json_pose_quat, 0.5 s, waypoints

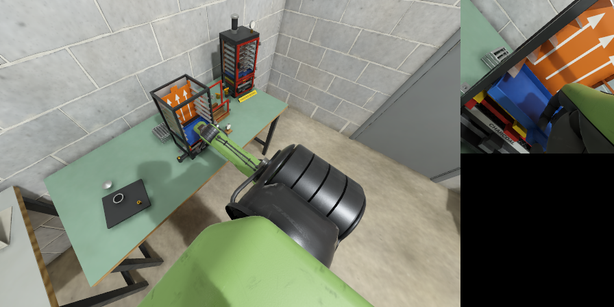R 554 -370 878, 14 -33 -93, 98 -10 18, 8, tips 16 30 107, 19 63 110, 6 44 65, -10 37 59. Base. Head -49 57. Camera 96 -54 1521, 36 -42 -83, -76 -65 0
{"arm": {"position": [0.554, -0.370, 0.878], "rotation": [0.172, 0.739, 0.649, -0.055], "gripper": 0.008, "thumb": [0.016, 0.030, 0.107], "index": [0.019, 0.063, 0.110], "middle": [0.006, 0.044, 0.065], "ring": [-0.010, 0.037, 0.059]}, "base": [0.000, 0.000, 0.000], "head": [-0.859, 0.986]}

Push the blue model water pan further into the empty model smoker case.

{"arm": {"position": [0.554, -0.370, 0.879], "rotation": [0.174, 0.740, 0.647, -0.054], "gripper": 0.012, "thumb": [0.017, 0.028, 0.106], "index": [0.017, 0.067, 0.108], "middle": [0.006, 0.044, 0.073], "ring": [-0.010, 0.040, 0.066]}}
